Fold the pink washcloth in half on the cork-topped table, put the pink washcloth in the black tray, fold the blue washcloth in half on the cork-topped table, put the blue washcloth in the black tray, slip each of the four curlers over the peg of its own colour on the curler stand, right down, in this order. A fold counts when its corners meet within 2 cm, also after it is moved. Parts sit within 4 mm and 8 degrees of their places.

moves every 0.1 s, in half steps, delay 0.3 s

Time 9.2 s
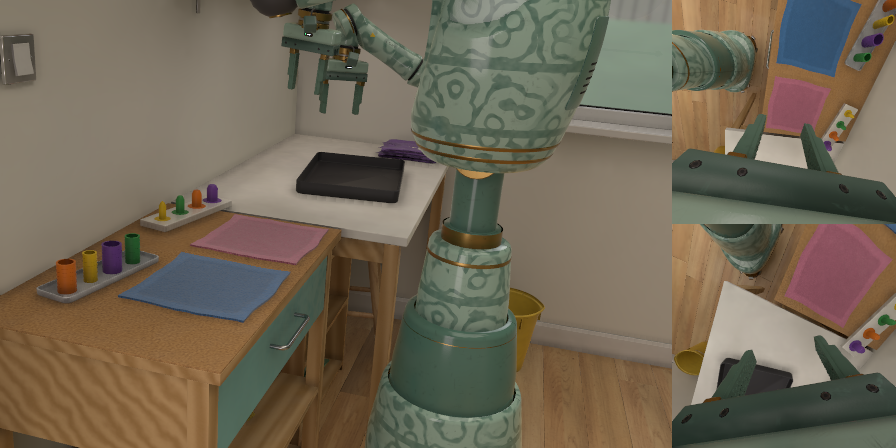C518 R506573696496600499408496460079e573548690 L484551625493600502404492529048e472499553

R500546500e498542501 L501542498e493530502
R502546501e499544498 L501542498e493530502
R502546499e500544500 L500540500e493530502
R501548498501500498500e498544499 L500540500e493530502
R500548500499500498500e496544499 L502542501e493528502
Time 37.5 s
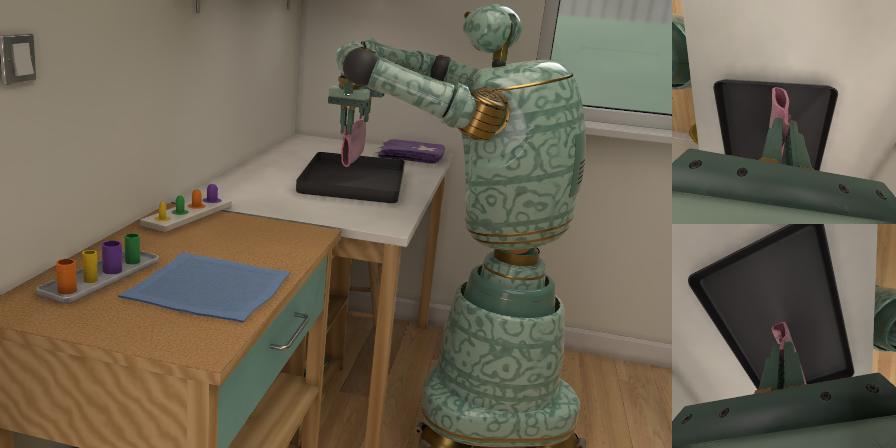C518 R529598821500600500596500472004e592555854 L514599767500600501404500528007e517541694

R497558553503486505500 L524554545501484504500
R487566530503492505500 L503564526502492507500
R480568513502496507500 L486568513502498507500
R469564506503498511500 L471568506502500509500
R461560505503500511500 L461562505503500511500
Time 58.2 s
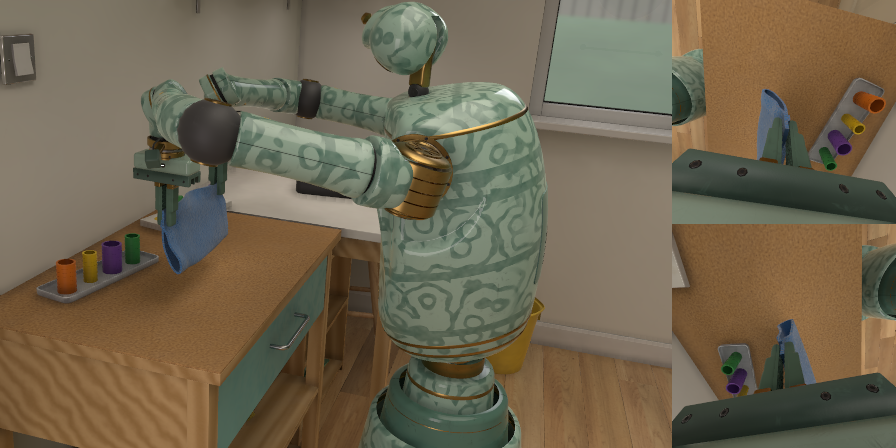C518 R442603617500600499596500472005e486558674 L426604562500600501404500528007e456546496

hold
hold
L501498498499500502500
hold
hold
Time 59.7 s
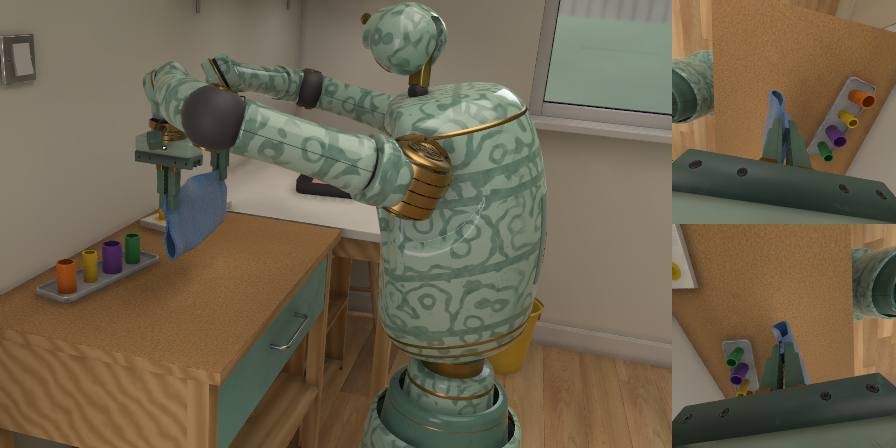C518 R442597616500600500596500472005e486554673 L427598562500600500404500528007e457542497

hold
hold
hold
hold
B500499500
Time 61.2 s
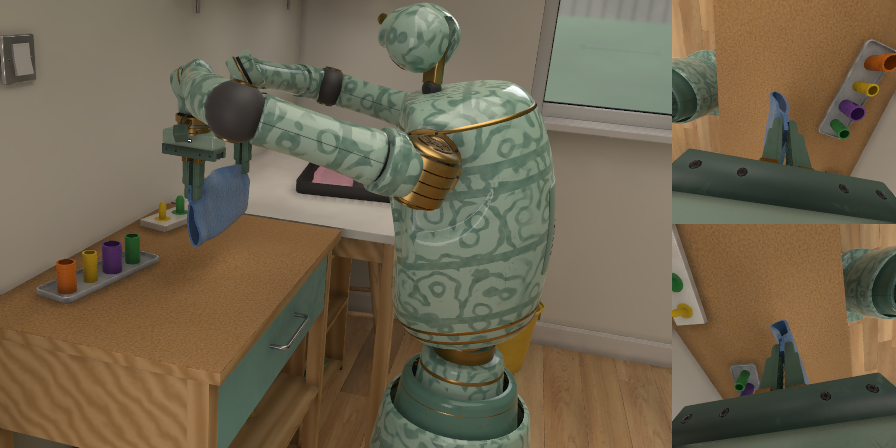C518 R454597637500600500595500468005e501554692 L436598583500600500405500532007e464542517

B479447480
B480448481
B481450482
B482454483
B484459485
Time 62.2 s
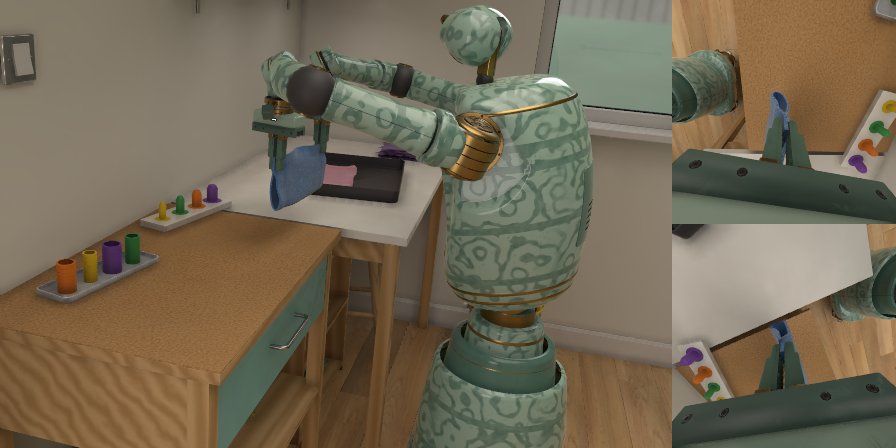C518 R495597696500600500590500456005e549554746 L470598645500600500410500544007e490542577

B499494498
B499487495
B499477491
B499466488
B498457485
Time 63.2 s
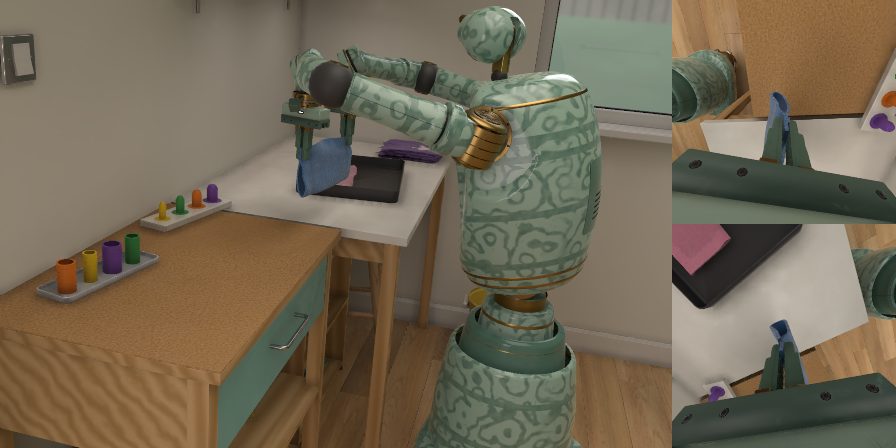C518 R514597729500600500586500449005e571554774 L486598680500600500414500550007e500542609

B496440478
B496443479
B497449482
B498456485
B498465487
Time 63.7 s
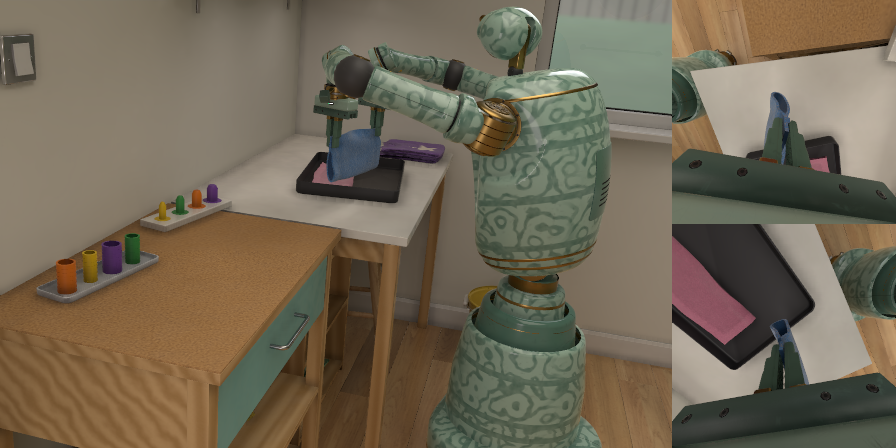C518 R537597767500600500582500442005e597554806 L505598720500600500418500557007e513542648

B499474490
B499483494
hold
hold
hold
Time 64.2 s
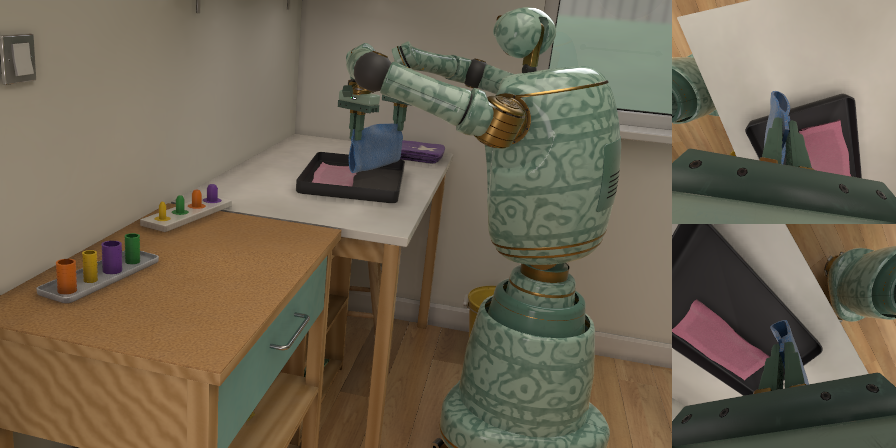C518 R555597791500600500578500438005e617554827 L520598746500600500421500562007e524542674

hold
hold
hold
hold
hold
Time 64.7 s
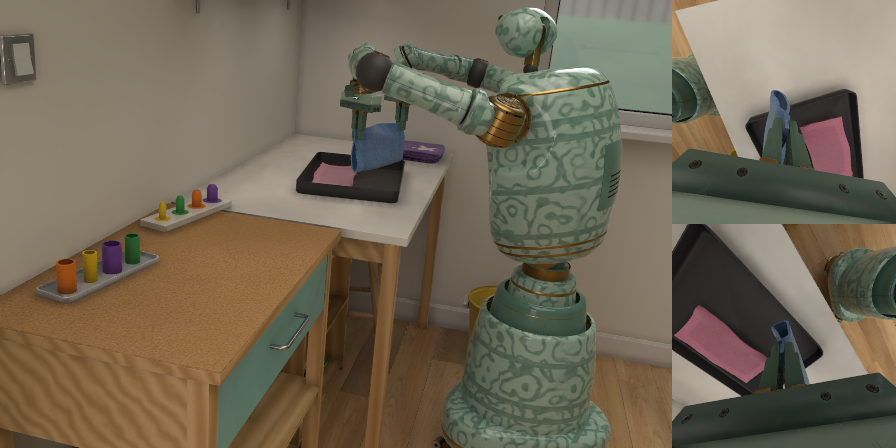C518 R556597792500600500578500438005e618554829 L521598748500600500422500562007e525542676

hold
hold
hold
R501500502500498500500 L504500501500498500500
R503502520500492500500 L517502513500492500500
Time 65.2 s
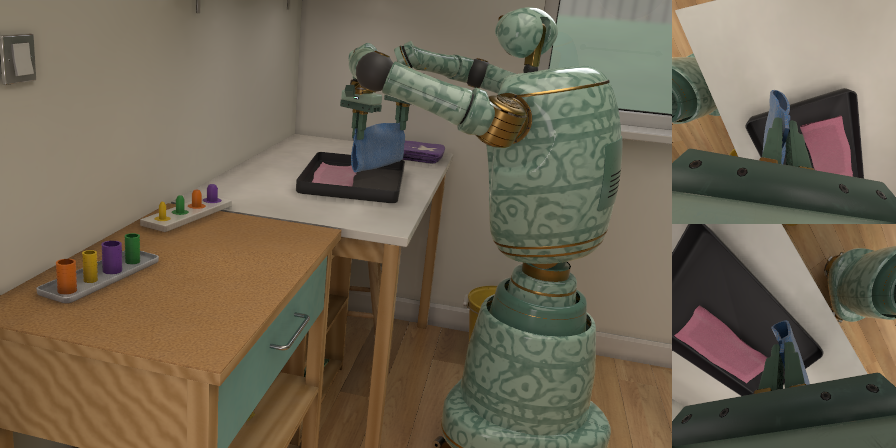C518 R556597792500600500578500438005e618554829 L521598748500600500422500562007e525542676

R507506540500486500500 L534504527500486500500
R511510562500478500500 L550508542500478500500
R511512576500472500500 L564512552500472500500
R510514586502468501500 L570514558500468500500
R511514589502466501500 L572512561500466500500
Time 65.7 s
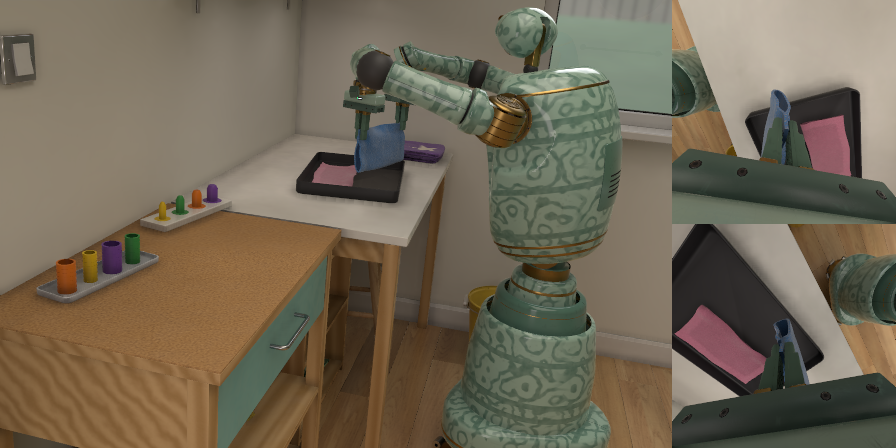C518 R556598797500600500582500443005e620556830 L524598751500600500418500557007e525541679

R514514587502464501500 L574512561500466500500
R513518585502466501500 L570516558502466501500
R507532577501470502500 L560530553502470501500
R498546562501476502500 L542546542501476502500
R489560538503486505500e501558496 L517560526503486505500
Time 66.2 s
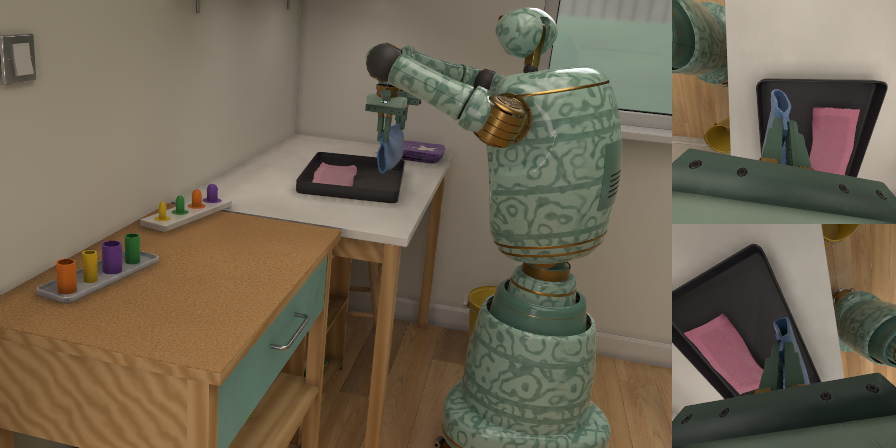C518 R559602820500600500595500469005e628563836 L542602767500600499405500531007e532538697

R481566515504494507500 L492566512505494506500
R471566506504498509500 L472566504502498507500
R461562505503498511500 L459564505501500511500e496534507
R452556507502500513500 L450558506503502511500e496532507
R447550510504500516500 L444550506502502513500
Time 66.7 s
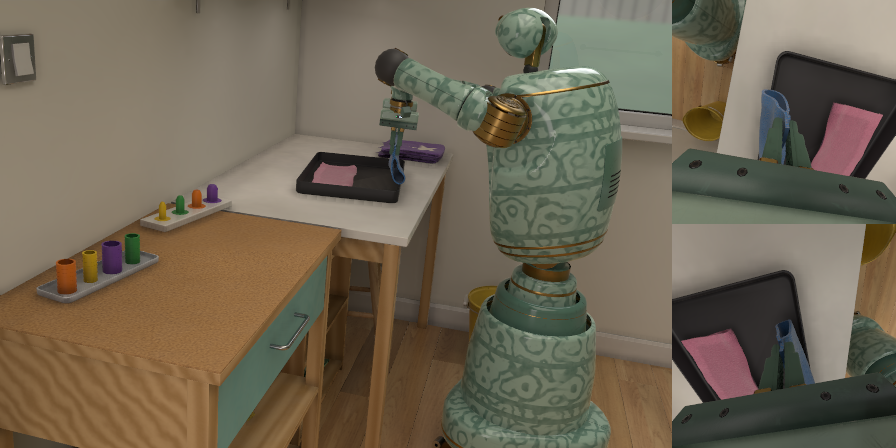C518 R558614833498600500599502486005e630577836 L551614777497600500401497513007e537543709

R446546507504500514500 L443546504502500513500
R448542508504500514500 L446546505503500511500
R452540507503500511500 L451544504503502511500
R455538505503500511500 L455540504501502511500
R461532505504500509500 L460534503502500509500
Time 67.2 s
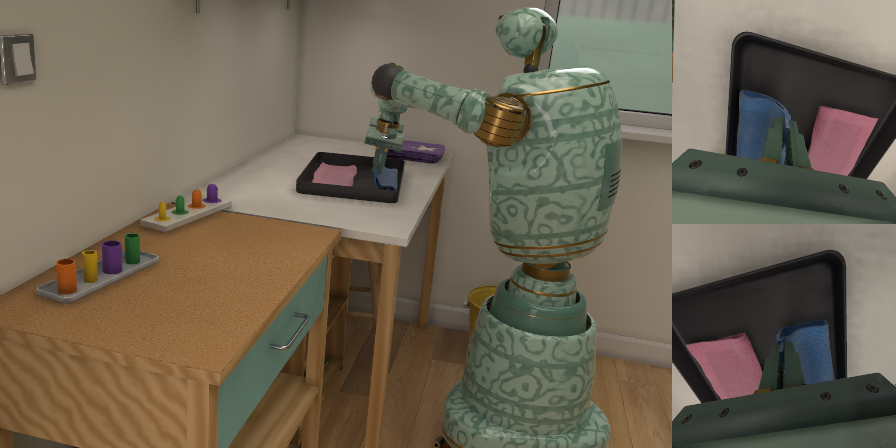C518 R544631835487599501598514487005e623587829 L537631779486599501402486512007e537552711

R470524504502500509521 L468528501502500507519
R483510501 L481514501
R494498500501500502510 L490500499499502502523
R494492498 L494490498
R494484500500500500506 L494484498500500500506
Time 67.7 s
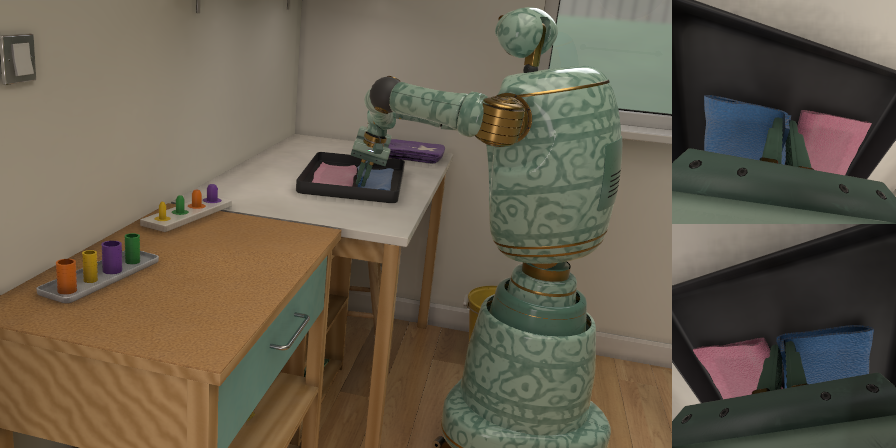C518 R533641837479598503597521488022e617590823 L526641781479598503403478512009e536560712

R494468500 L494470500
R496454499 L496456499
R498442499 L498444499
R500438500 L499440498
R502446499 L502446499
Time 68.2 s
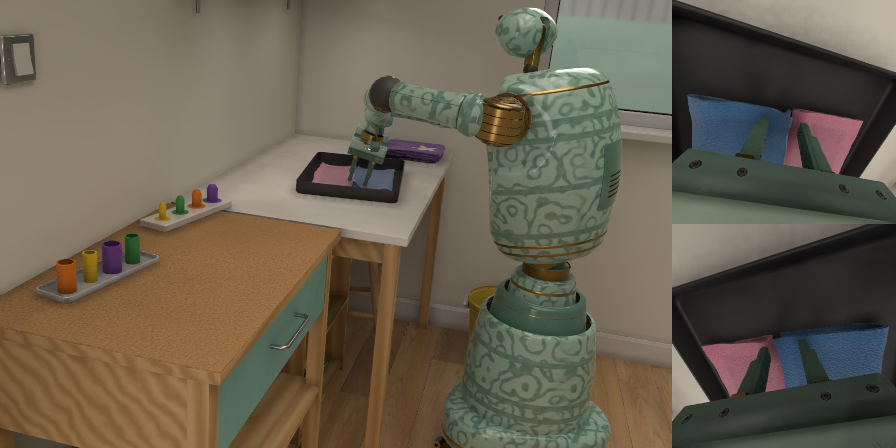C518 R531638837478598503597522488038e615588822 L524638781478598503403478513038e536559712

R505458497 L504458499
R504476499 L502476499
hold
hold
R501498498
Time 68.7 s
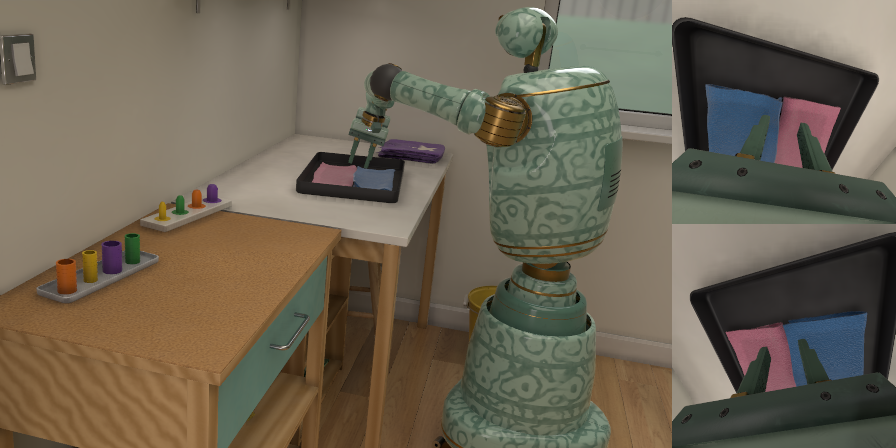C518 R532624837478597503597522488038e614583824 L524624781478598503403478513038e536551710

hold
hold
L502498501
hold
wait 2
R503498497498508499500 L504500480500504500500e492488485
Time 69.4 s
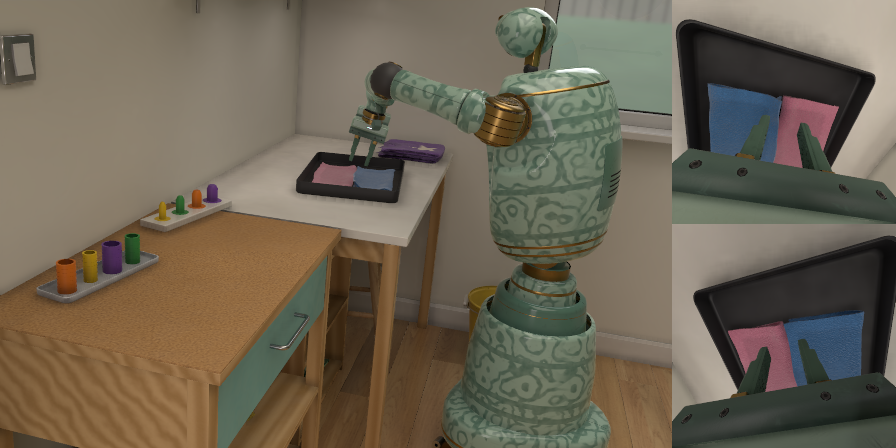C518 R532623837478597503597522488038e614582824 L524623781478598503403478513038e536550709

R504498493499516498500 L506500460499508498500
R505496489497524495500 L507498440497512495500
R506494487496530493505 L507500425496516493504
R508494488494532492500 L509500419496516491500
R510494486494534492503 L510500417496516491500
R510494486496534493500 L510500415496518493500
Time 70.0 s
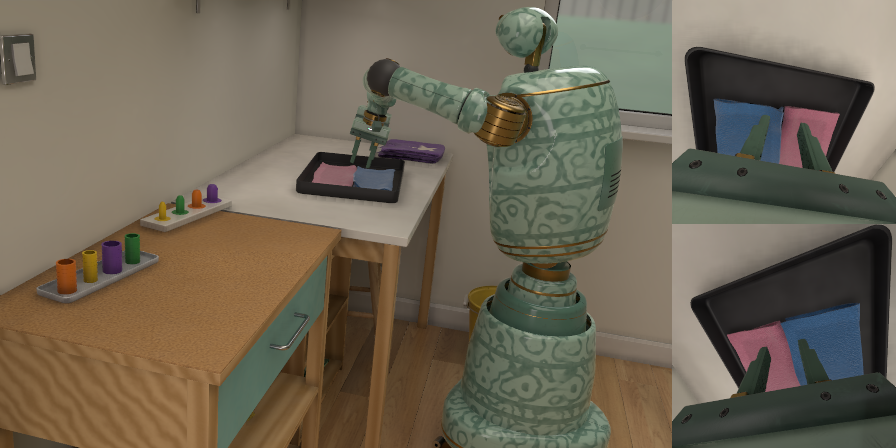C518 R532623836479598504596521480038e614582824 L525623775480598503404479517038e532548703

R508494486496534493503 L510500415494518492505
R508494486496534493500 L510500415495518490500
R510494486494532492503 L510502415495518490503
R508494486494532492500 L508502415496518493500
R508494486494534492504 L508500415496516493500
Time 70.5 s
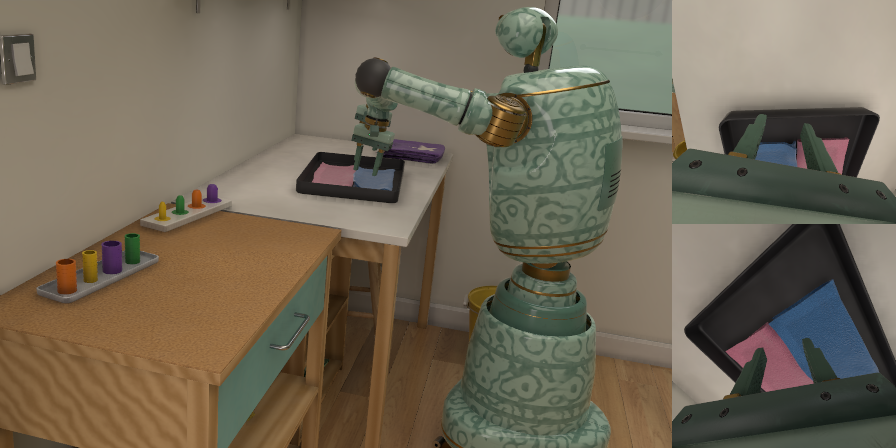C518 R534622833488599504586513450049e612579822 L528623753487599504406487532047e524546682

R508494486496532493500 L509500419494516492500
R508496488495528494504 L509500426494516492506
R507496490495522494500 L507500442496512493500
R504496493497516497500 L504500457497508495500
L502500478
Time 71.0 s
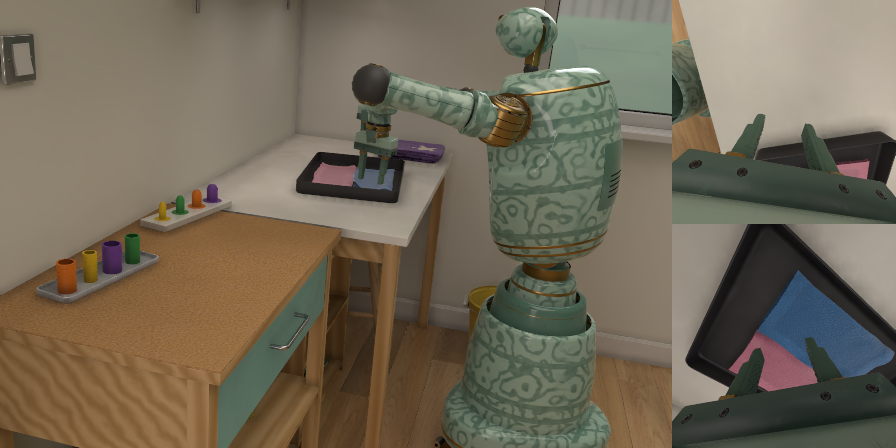C518 R537620829497600502565503424056e610577821 L532624729496600502413496549050e522548660

R502498499500502500500
hold
hold
L494500521500494500500e498492527
L487500544500484500500
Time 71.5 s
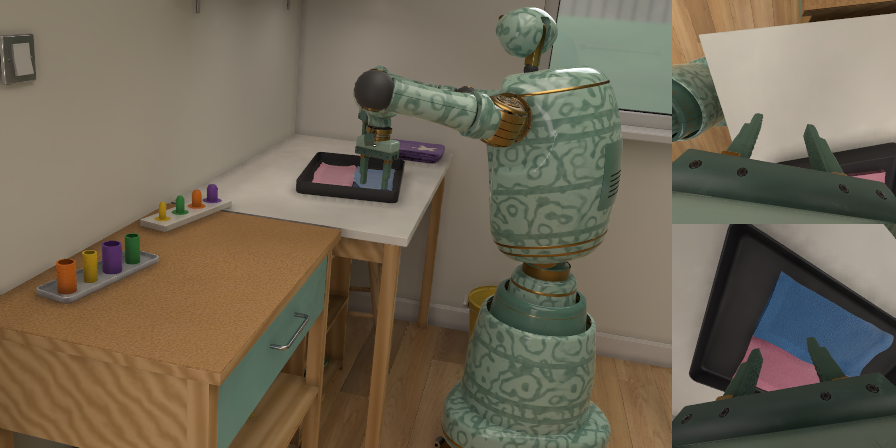C518 R537620827500600500555500416060e609576820 L533624720500600500416500555056e523549651

L480502567500476500500
R500500500 L475502584500472500500
L472502594500468500500
L472502596502466501500
L473504592502468501500
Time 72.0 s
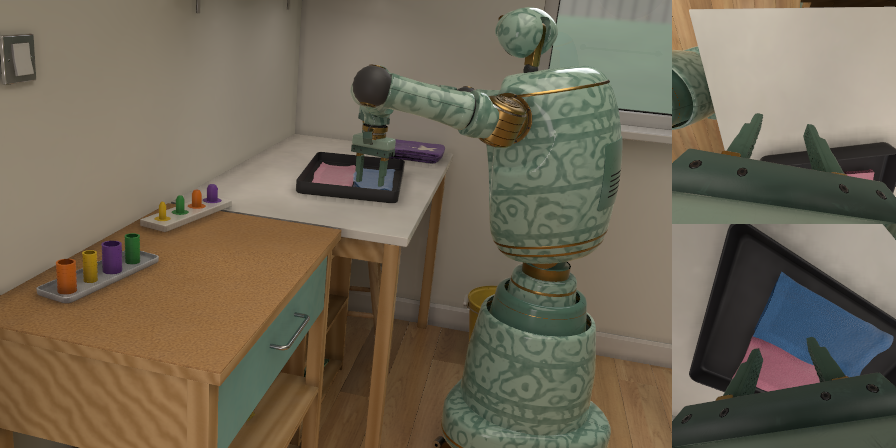C518 R538620827500600500555500416060e609576821 L530624728500600500411500545056e522548660

L476506589502472501500
L486512581502480501500
L498518572502490501500
L505520556501496502500
L507516540
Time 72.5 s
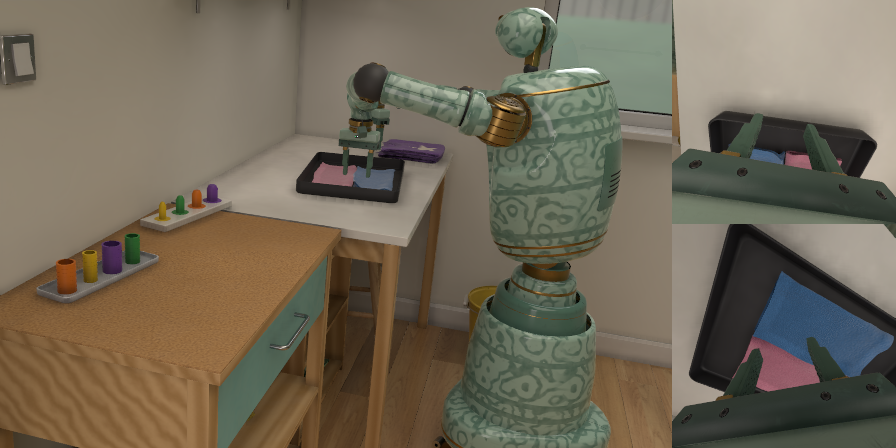C518 R537620827500600500555500416060e609576820 L522626753501600499402501518056e524550685

L505508520502500501500
hold
hold
hold
L516504515
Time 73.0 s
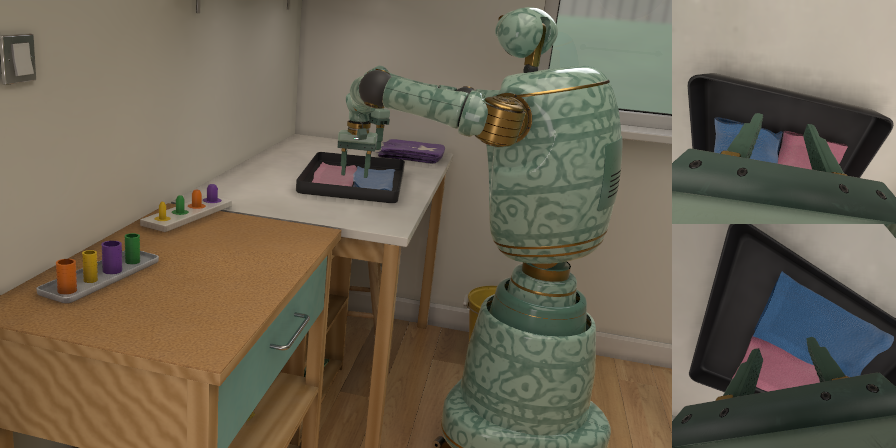C518 R537620827500600500555500416060e609576820 L521630766500600499401500513056e528555698

L532512532500500500490
L547518545e526508547
L554522551500500500478e534508556
L550524548e533516551
L544526542502500501489
